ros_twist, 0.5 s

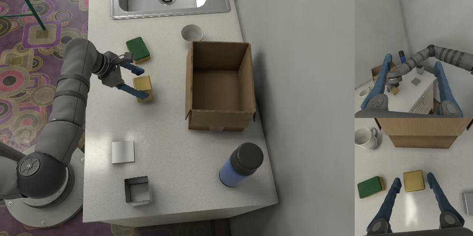R 678 -154 88, 56 -15 -82, -26 -97 0, 79. L 358 -61 446, 42 -91 -7, -87 -38 -32, 124. Camera 565 -630 941, 18 33 -93, 89 -45 1

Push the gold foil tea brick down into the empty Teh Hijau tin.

right_twist: {linear: {x: -0.001, y: 0.001, z: -0.001}, angular: {x: 0.00, y: 0.00, z: 0.00}}
right_gripper: {position: 0.049}
left_twist: {linear: {x: 0.000, y: 0.000, z: 0.000}, angular: {x: 0.00, y: 0.00, z: 0.00}}
left_gripper: {position: 0.124}
